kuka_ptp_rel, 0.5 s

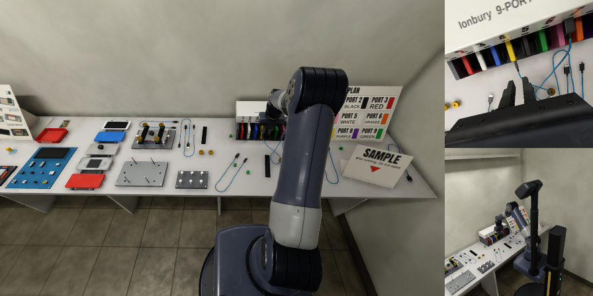R joints 8 51 72 1 49 -7, 620 -71 905, 15 -1 -99, -2 -100 0, 18. Torso joints 523. Base. Head 0 52. Camera 17 153 1541, 61 0 -79, 0 -100 0

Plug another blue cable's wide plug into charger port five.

PTP_REL {A1 -3.25, A2 -5.03, A3 2.63, A4 -1.78, A5 1.77, A6 10.06}
GRIP(23.8)
